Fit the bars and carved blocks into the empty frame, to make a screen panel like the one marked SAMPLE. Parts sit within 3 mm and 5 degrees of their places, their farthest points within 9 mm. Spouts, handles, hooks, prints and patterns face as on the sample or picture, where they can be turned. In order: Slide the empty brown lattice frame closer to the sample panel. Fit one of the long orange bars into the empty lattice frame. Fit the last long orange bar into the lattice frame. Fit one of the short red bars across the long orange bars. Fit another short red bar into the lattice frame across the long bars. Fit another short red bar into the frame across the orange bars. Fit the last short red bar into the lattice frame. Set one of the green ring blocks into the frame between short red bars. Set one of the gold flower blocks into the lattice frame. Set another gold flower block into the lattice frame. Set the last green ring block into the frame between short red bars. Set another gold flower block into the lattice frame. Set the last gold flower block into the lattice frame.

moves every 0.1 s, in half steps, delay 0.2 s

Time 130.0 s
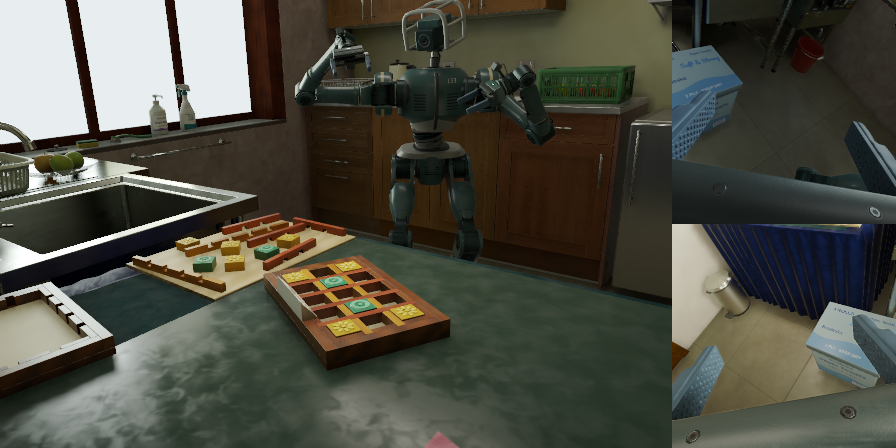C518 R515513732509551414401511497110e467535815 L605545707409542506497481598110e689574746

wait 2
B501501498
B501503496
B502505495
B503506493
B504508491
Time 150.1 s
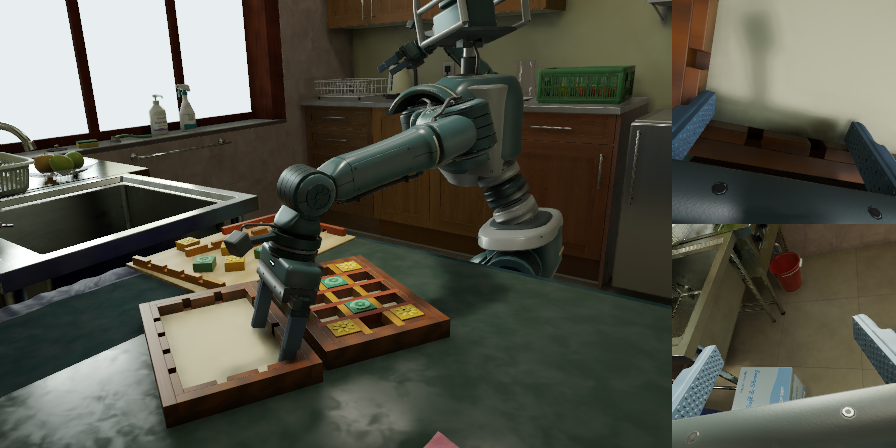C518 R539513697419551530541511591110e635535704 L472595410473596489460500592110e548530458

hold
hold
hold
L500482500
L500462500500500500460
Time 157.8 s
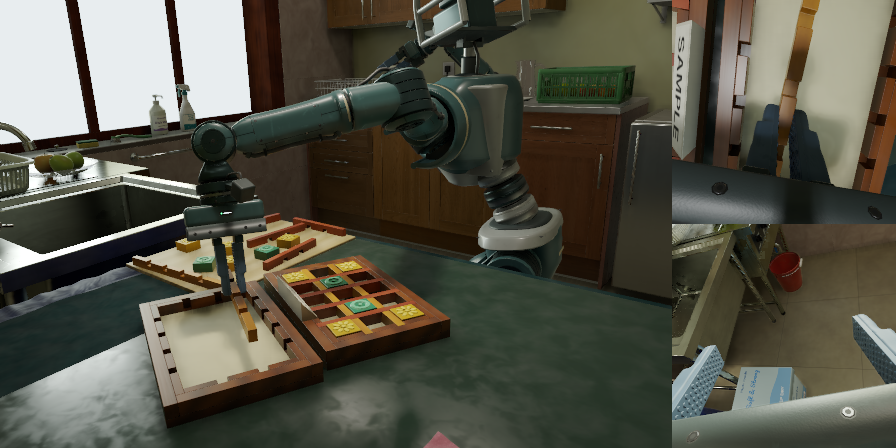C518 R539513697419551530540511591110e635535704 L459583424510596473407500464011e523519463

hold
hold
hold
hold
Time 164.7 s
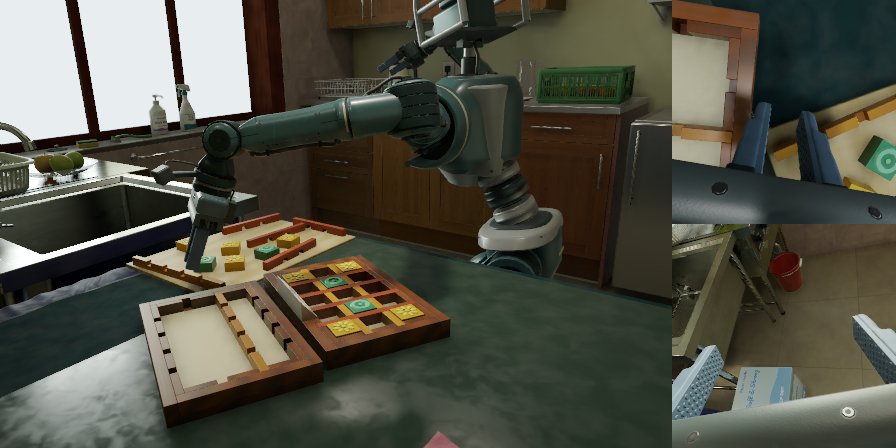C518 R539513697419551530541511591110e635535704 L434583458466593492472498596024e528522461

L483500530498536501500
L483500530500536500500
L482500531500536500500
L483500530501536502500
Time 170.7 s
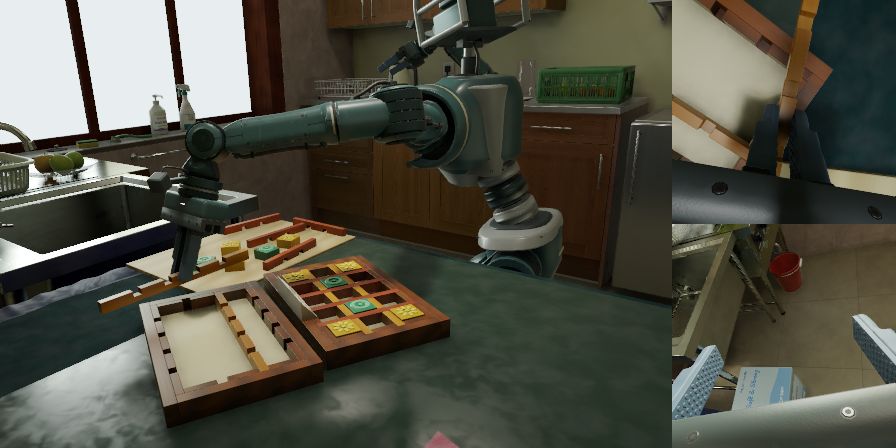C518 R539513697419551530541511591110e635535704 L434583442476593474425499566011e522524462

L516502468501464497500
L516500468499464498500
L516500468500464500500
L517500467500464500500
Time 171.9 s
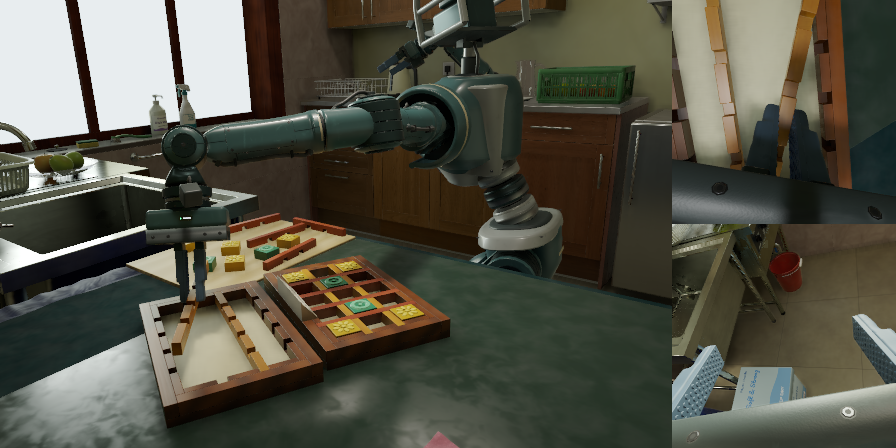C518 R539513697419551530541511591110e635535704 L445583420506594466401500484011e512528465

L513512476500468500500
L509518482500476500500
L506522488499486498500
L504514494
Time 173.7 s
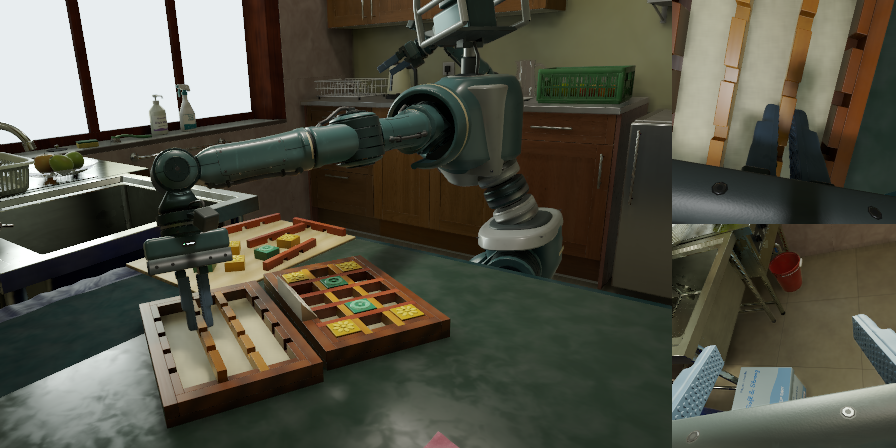C518 R539513697419551530541511591110e635535704 L448590414514594468409500459011e506534468

L502512499500500500500
L502516499500500500500
L502520499
L502524499
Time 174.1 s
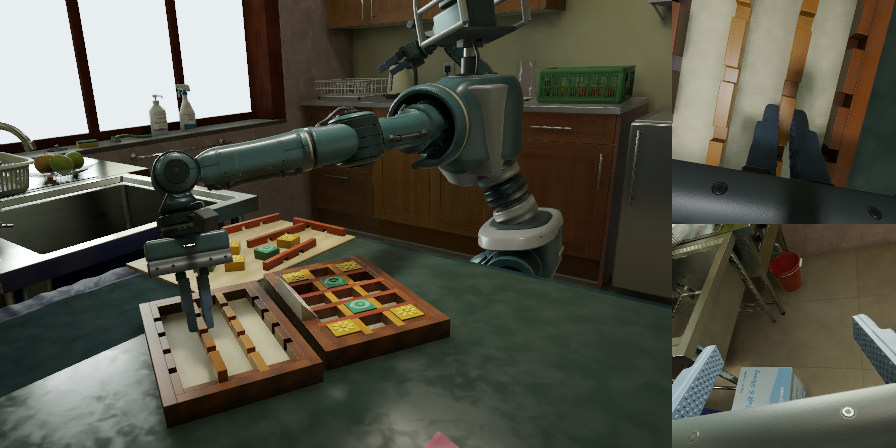C518 R539513697419551530541511591110e635535704 L448591414514593467409499459011e506534468

L500526500
L500530500
L500532500
L500536500
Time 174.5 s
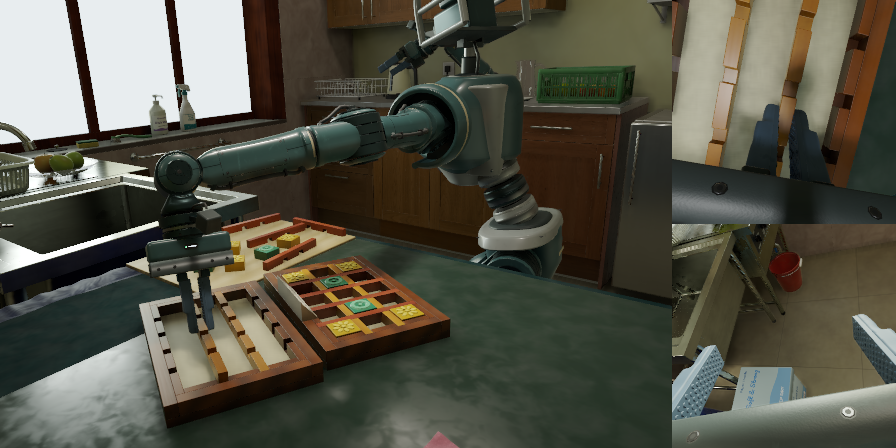C518 R540513698419551530541511591110e635535704 L448591414513593467409499459011e506534468

L500538500
L501538502
hold
L501522502504500498500
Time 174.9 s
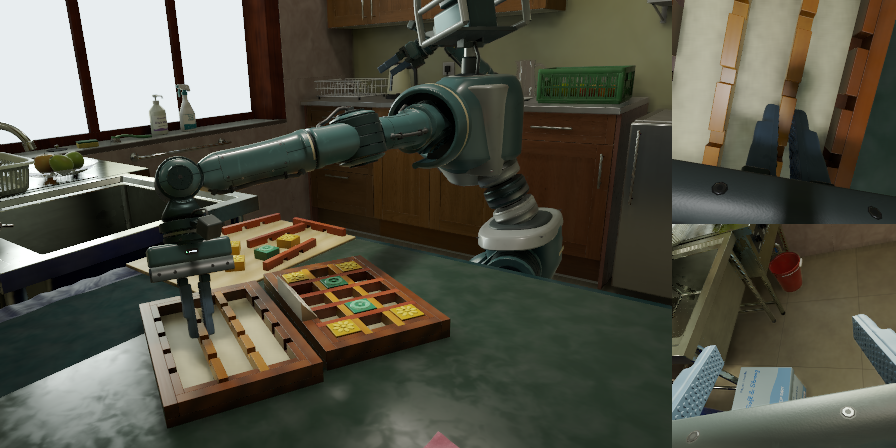C518 R539513698419551530541511591110e635535704 L448594414514593465409499459011e506534468

hold
hold
L501512502504500498510
L501504502504500498509
L500502500
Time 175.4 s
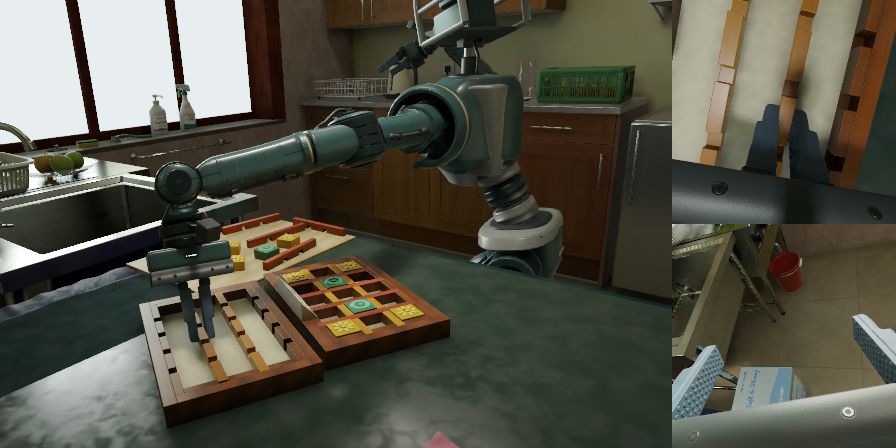C518 R539513698419551530541511591110e635535704 L448594414515593465409499459011e506534468

L502496499
hold
hold
hold
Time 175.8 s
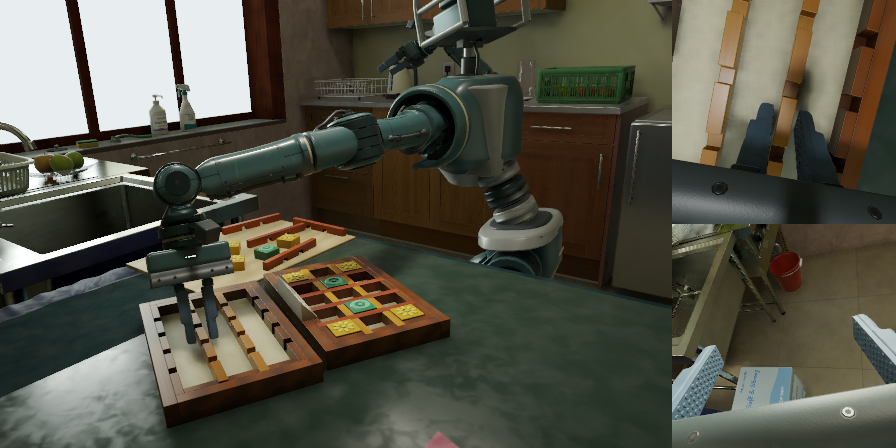C518 R539513697419551530541511591110e635535704 L448595414515593466409500459020e505535468

hold
L500480500
L500460504
L500444522500506500500
L499440545500514500500e542470482
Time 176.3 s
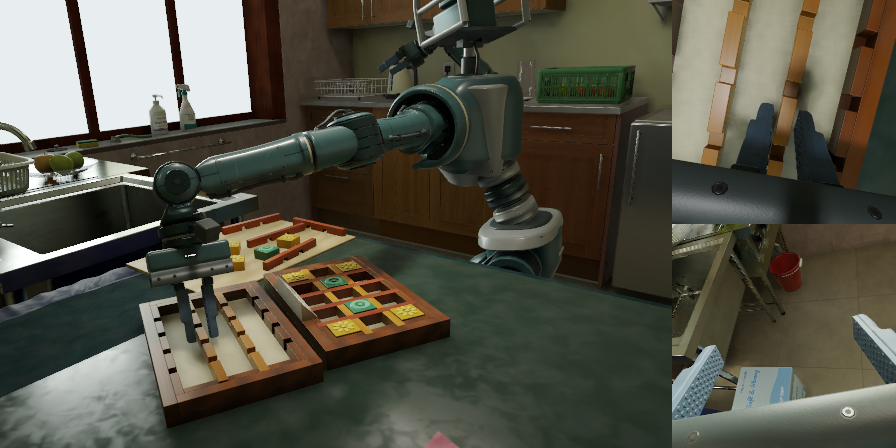C518 R539513697419551530541511591110e635535704 L448593414515593466409500459020e505534468

L498458574503522501500e550462480
L499486598503528501500e554462483
L502502610502530499500
L502504615502532499500
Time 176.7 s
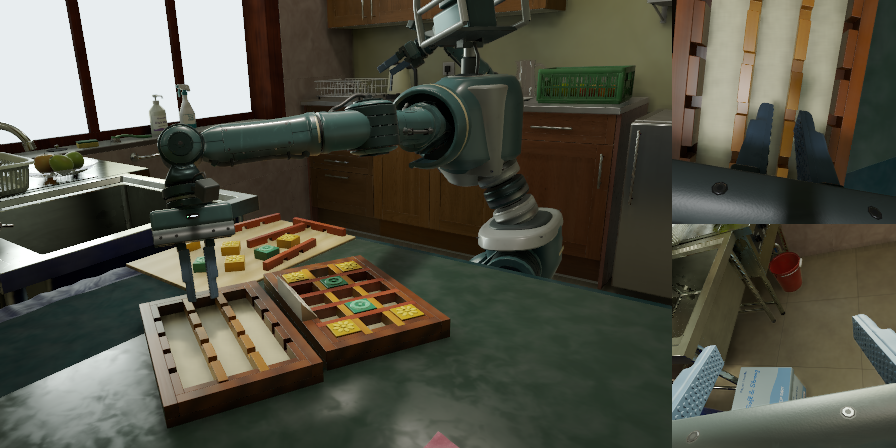C518 R539513697419551530541511591110e635535704 L448582423512593466405500468020e513528465

L500502615504532498500
L499502614504532498500
L499502614502532499500
L499502614502532499500e497508499
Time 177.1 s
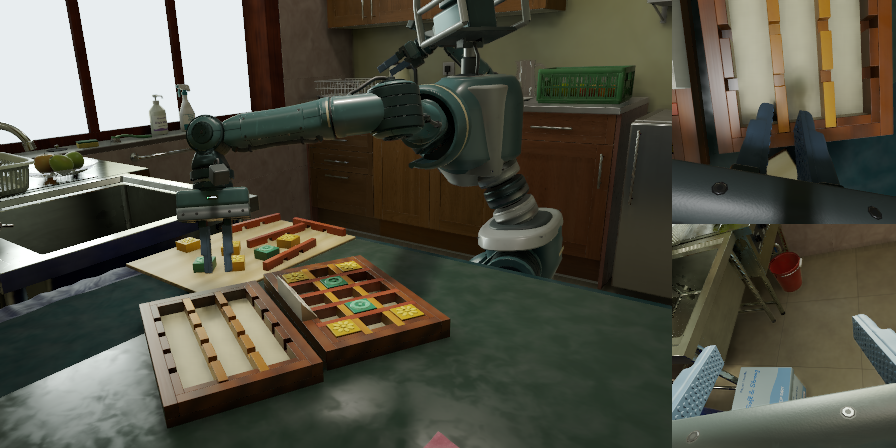C518 R539513697419551530541511591110e635535704 L449582448504593465400501491020e522522463

L499502614504530498500
L498502614504530500500
L499502614504532498500
L500502615502532499500
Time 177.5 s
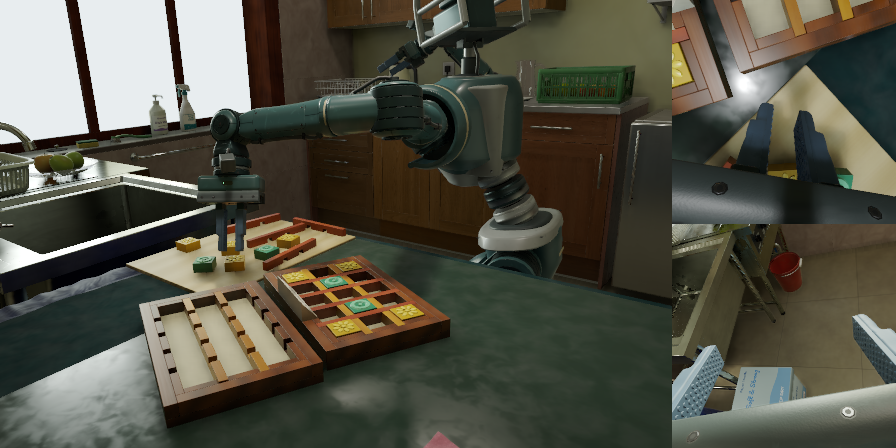C518 R539513697419551530541511591110e635535704 L449582472496594466401501515020e521523463

L500502615502532499500
L501502613502532499500
L501502613504530498500
L501502613504530498500
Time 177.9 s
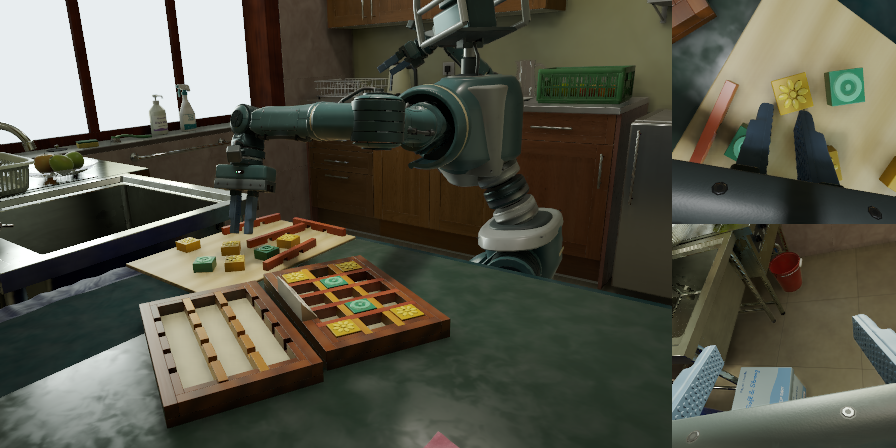C518 R539513697419551530541511591110e635535704 L450582497488594469408501538020e513528465

L499500614503532501500
L501500613503532501500
L501504608502530499500e431552560
L500508598502526499500
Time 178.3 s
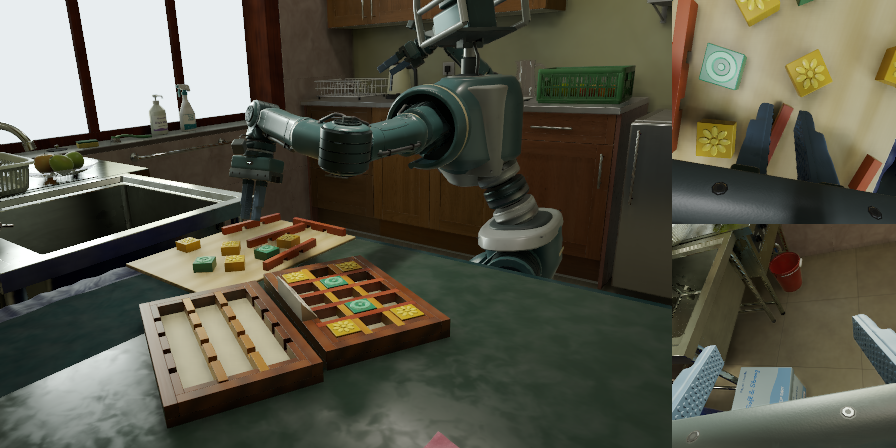C518 R539513697419551530541511591110e635535704 L450582522482595474419501559020e499539472

L501512571502518499500
L502518541502512499500
L500514518
hold
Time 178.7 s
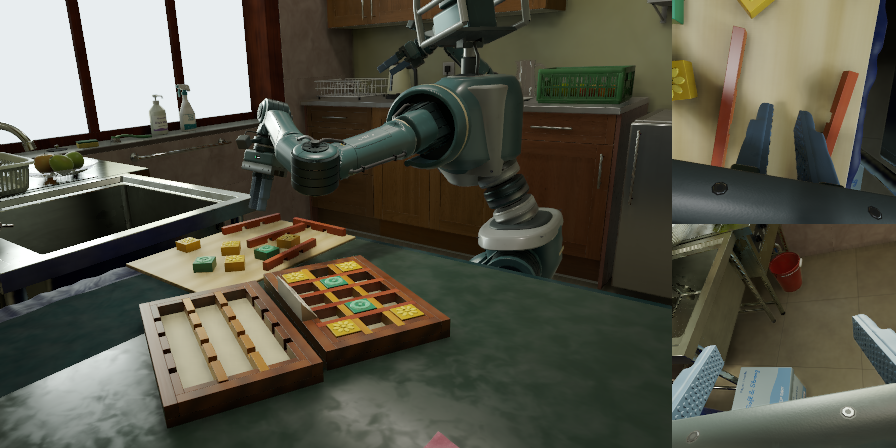C518 R539513697419551530541511591110e635535704 L451583542478595479432500573020e487549484

hold
hold
B498500505
B493501518
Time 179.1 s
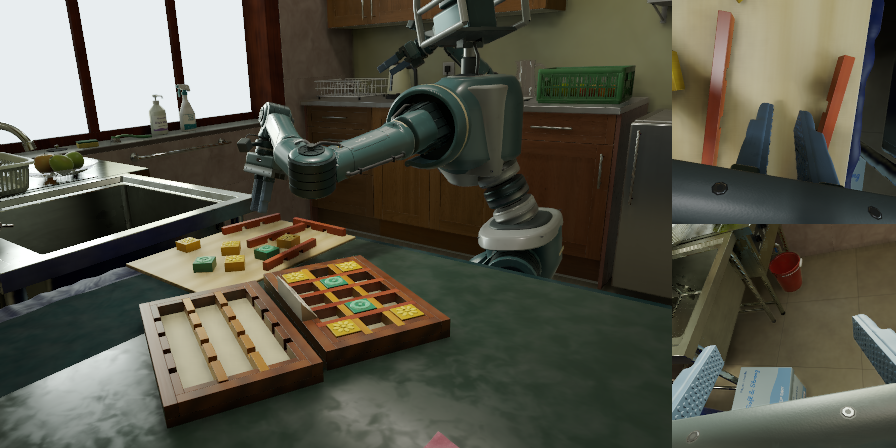C518 R539513697419551530541511591110e635535704 L451585544477595480434500575020e486550486

B486503536
B479504551
B476505558
B477504557
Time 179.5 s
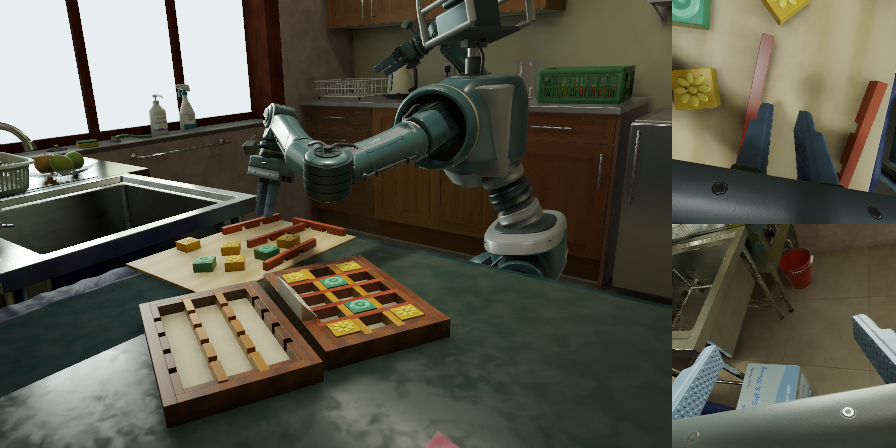C518 R533513691417551524534511593110e630535704 L457585532479595478428500570020e493550478

B481504548
B488503533
B495501514
hold
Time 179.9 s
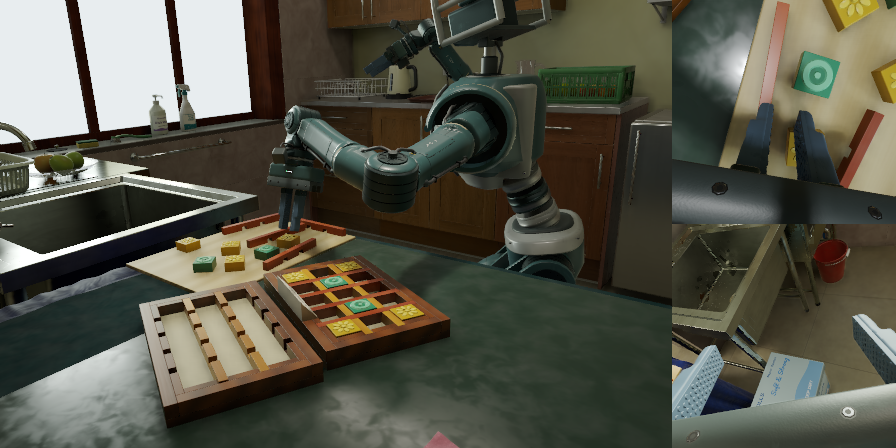C518 R524513675414551510519511598110e616535704 L473585506482595476418500558020e519550458

hold
hold
hold
hold
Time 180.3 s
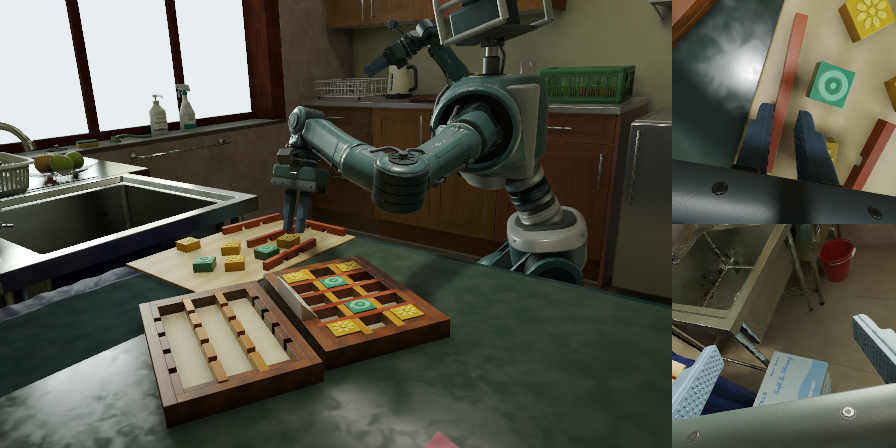C518 R523513674414551509517511598110e614535703 L474585504483595475418500557020e522550456

L496514491
L492530484
L493538486498500501500
L494536492
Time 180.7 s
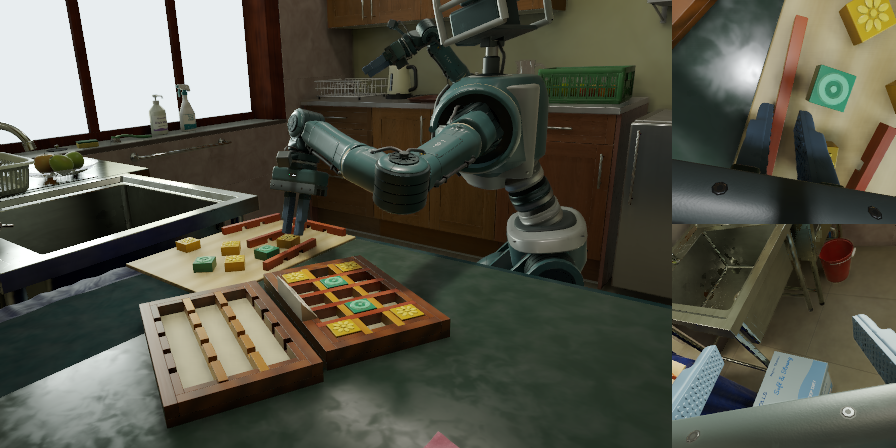C518 R523513674414551509517511598110e614535703 L473588502483595475418500557020e524550455

L496534497
L499528498
L500516500
hold
